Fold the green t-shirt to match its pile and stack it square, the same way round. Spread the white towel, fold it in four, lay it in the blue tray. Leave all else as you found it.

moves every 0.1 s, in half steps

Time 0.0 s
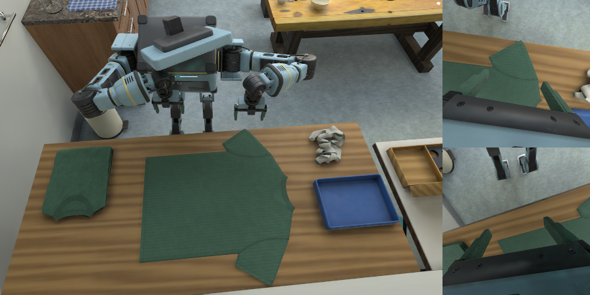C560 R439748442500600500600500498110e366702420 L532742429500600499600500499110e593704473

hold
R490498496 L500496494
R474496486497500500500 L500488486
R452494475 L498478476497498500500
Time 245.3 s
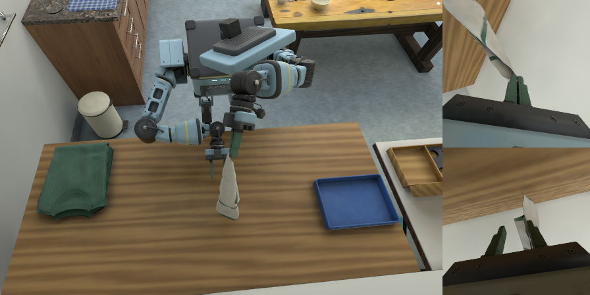C560 R497766364504539408600500505044e418737409 L508668342483554418541428444002e573670430

R506490489508504500500
R508482480513506501500
R510478476517508500500
R511476474518510498500
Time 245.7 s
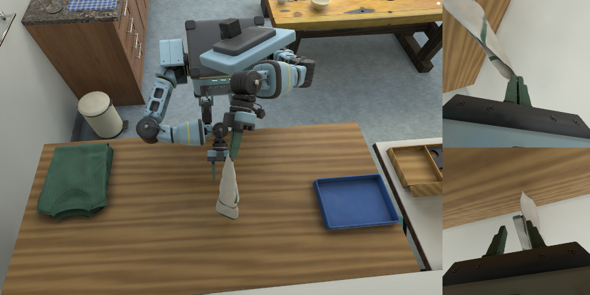C560 R499762359499549413600500499041e422734407 L508668342483554418541428444002e573670430

R511476474518510498500
R508482480514508500500
R504490487508504500500
hold
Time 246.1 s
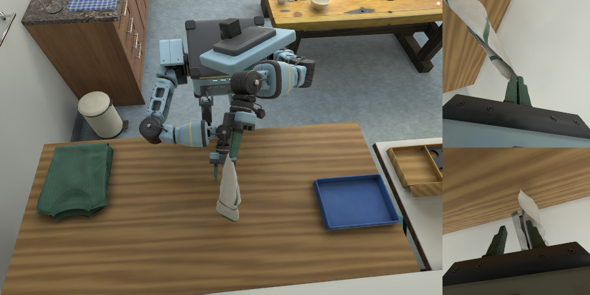C560 R500759355495557418600500494041e426731405 L508668342483554418541428444002e573670430

R500498500
R500498500500500500500
hold
hold
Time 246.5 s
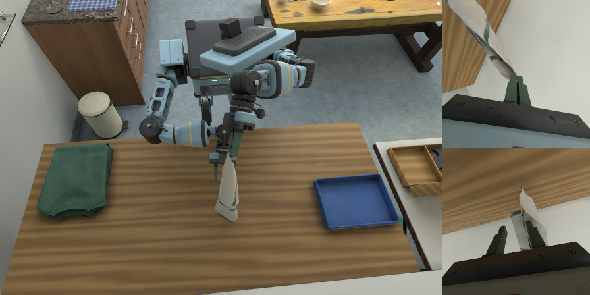C560 R500758355495557418600500494041e426731405 L508668342483554418541428444002e573670430

hold
hold
hold
hold
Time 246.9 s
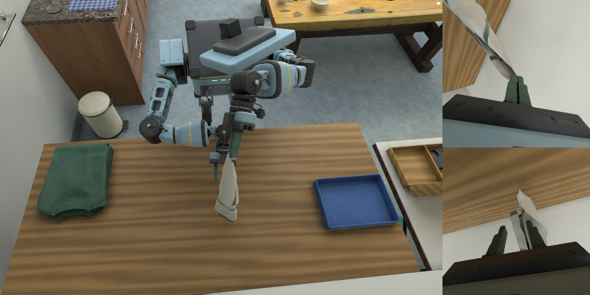C560 R500758355495557418600500494041e426731405 L508668342483554418541428444002e573670430

hold
hold
hold
hold
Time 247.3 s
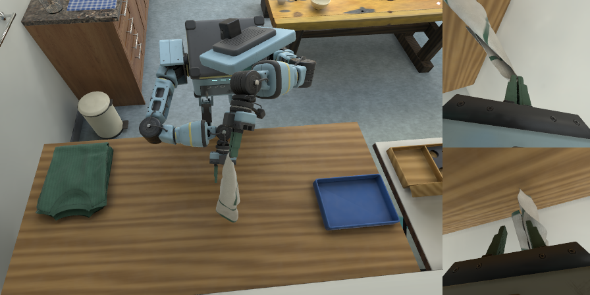C560 R500758355495557418600500494041e426731405 L508668342483554418541428444002e573670430

hold
hold
hold
hold
R497500503
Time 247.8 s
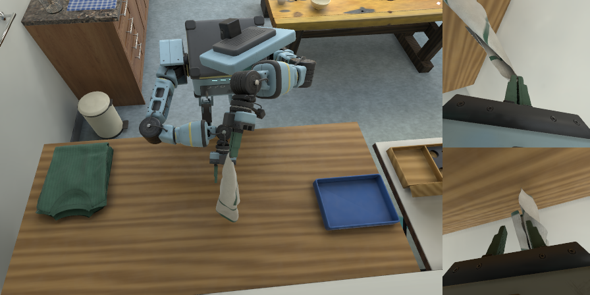C560 R500758356495557418600500494041e426731405 L508668342483554418541428444002e573670430

R494500506e494492500
R490498507
R486498509
R484504504
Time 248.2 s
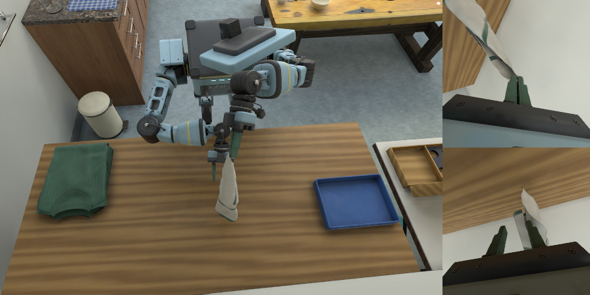C560 R498758357495557418600500494041e424730406 L508668342483554418541428444002e573670430

R486506497
R489510492
R493512490
R496512487
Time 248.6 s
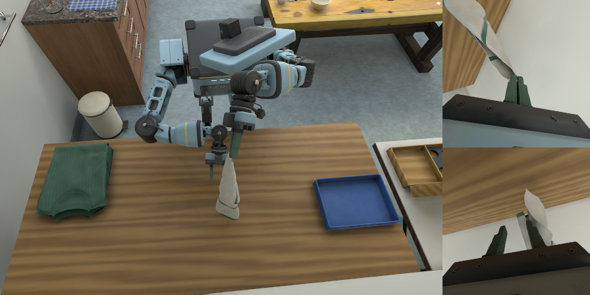C560 R496761355495557418600500494041e422731407 L508668342483554418541428444002e573670430

R500512486
R501512484
R501510484
R505508486
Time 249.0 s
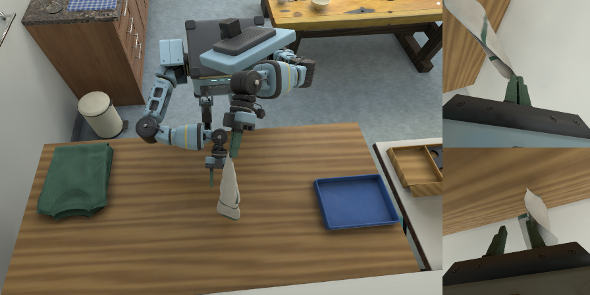C560 R496763352495557418600500494041e422732407 L508668342483554418541428444002e573670430

R511508489
R515506493
R517504494
R514502497
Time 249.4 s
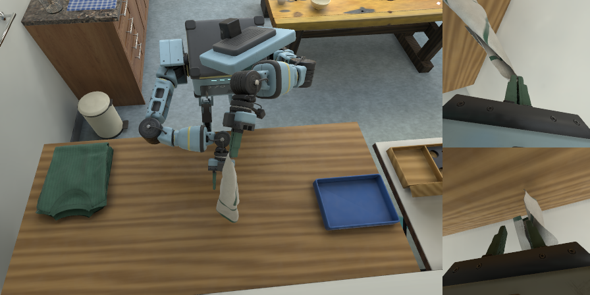C560 R499764350495557418600500494041e425733406 L508668342483554418541428444002e573670430

R508500500
hold
hold
hold
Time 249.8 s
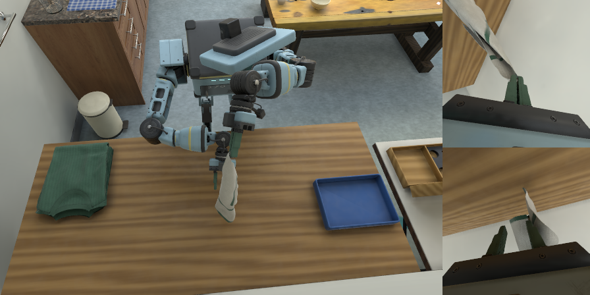C560 R500764350495557418600500494041e426733406 L508668342483554418541428444002e573670430

hold
hold
hold
hold
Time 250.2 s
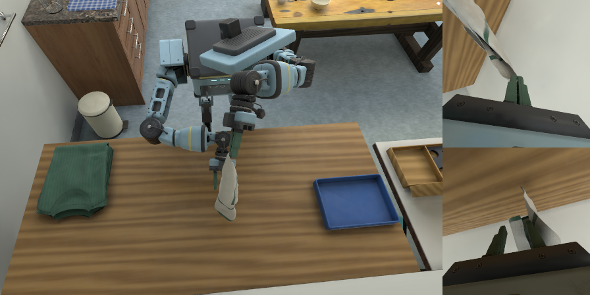C560 R500764350495557418600500494041e426733406 L508668342483554418541428444002e573670430

hold
hold
hold
hold
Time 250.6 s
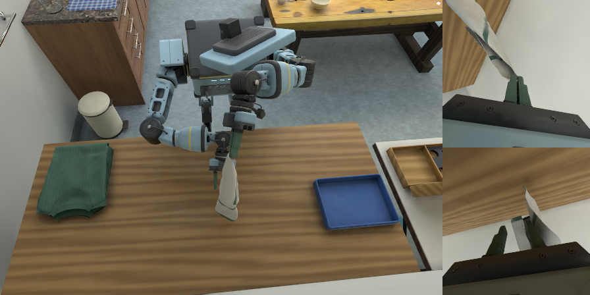C560 R500764350495557418600500494041e426733406 L508668342483554418541428444002e573670430

hold
hold
hold
hold
